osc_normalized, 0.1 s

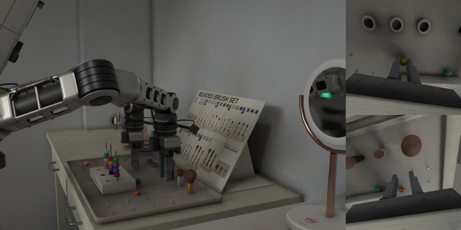R 516 -140 811, 0 0 -100, 10 -99 0, 29. L 476 94 781, 0 0 -100, -7 -100 0, 17. Base. Camera 227 -1116 1147, 30 94 -16, 95 -30 0

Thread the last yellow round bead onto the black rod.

[0.000, 0.000, 0.000, 0.000, 0.000, 0.000, 0.47, -0.055, -0.059, 0.119, 0.000, 0.000, 0.000, 0.79, 0.000, 0.000, 0.000]
